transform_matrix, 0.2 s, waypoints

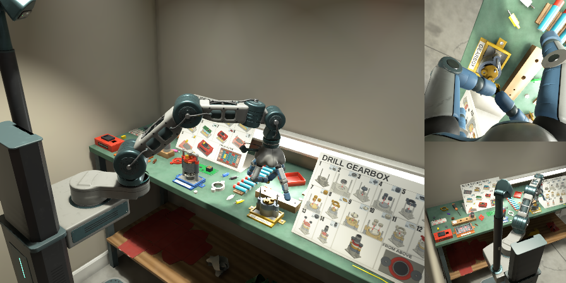R 473 -502 129, 0 0 -100, 95 -30 0, 5, tips 0 -12 127, 102 0 153, 0 12 127, -103 0 154. Base. Camera -510 -1013 791, 72 56 -41, 62 -78 1
matrix: 0.303 0.953 0.001 0.473 0.953 -0.303 -0.001 -0.502 -0.001 0.001 -1.000 0.129; gripper: 0.005; thumb: 0.000 -0.012 0.127; index: 0.102 0.000 0.153; middle: 0.000 0.012 0.127; ring: -0.103 0.000 0.154
base: 0.000 0.000 0.000

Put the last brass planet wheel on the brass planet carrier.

matrix: 0.303 0.953 0.001 0.474 0.953 -0.303 -0.001 -0.503 -0.001 0.001 -1.000 0.115; gripper: 0.000; thumb: 0.000 -0.011 0.126; middle: 0.000 0.010 0.125; ring: -0.103 0.000 0.153
